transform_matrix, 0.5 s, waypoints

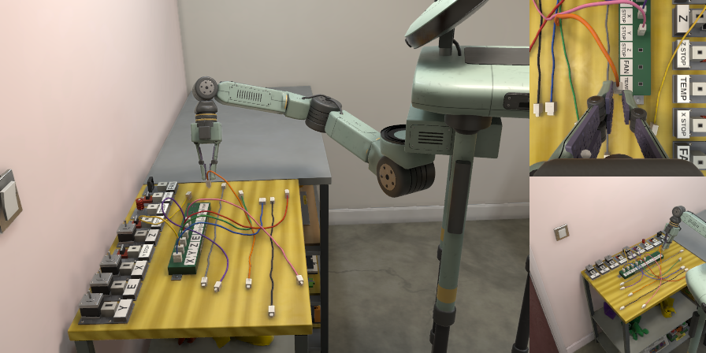R 781 -11 115, -12 38 -92, 96 29 0, 12. Base. Camera 155 1284 754, 30 -86 -42, -95 -31 -5
matrix: -0.264 0.957 -0.120 0.781 0.876 0.290 0.384 -0.011 0.402 -0.003 -0.915 0.115; gripper: 0.012
base: 0.000 0.000 0.000

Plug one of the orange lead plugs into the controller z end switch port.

matrix: -0.223 0.958 -0.180 0.802 0.745 0.287 0.602 0.069 0.628 0.001 -0.778 0.085; gripper: 0.000
